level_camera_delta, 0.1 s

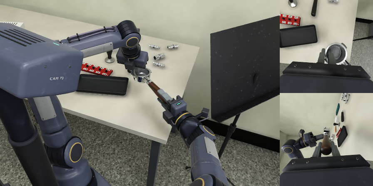R 102 578 642, -49 0 87, 12 99 6, 29. L 4 572 780, 12 93 34, 95 -1 -31, 9. Base. Camera 761, 3 66 75, 100 -4 0

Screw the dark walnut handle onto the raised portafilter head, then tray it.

R500500500475501545511 L500499500500500500491 B500500500
